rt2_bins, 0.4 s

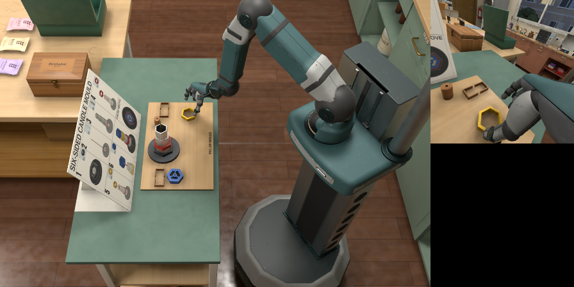R 285 -465 70, 40 -4 -91, -11 -99 0, 45, tips 15 6 124, 15 88 125, 6 43 75. Base. Camera 788 530 1418, -30 -48 -82, -86 51 2

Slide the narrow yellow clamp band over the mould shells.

0 132 127 107 129 129 130 146 128 131 128 128 125 128 128 128 126 128 128 128
